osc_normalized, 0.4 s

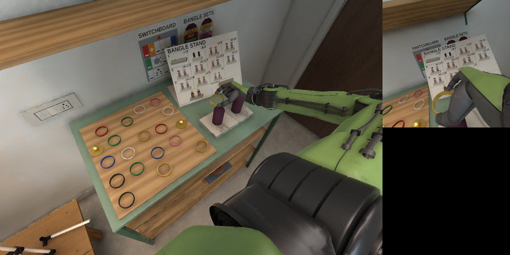R 485 -471 177, 47 61 -64, 83 -55 9, 36, tips 15 12 124, 15 81 125, 6 45 63, -10 43 56. Base. Head -37 53. Camera 110 -45 707, 48 -36 -80, -60 -80 0

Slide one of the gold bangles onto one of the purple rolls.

[-0.080, -0.050, -0.166, 0.029, 0.106, -0.180, 0.56, 0.000, 0.000, 0.000, 0.000, 0.000, 0.000, 0.000, 0.000, 0.000, 0.000, 0.000, 0.000, 0.000, 0.000, 0.000, 0.000, 0.000]
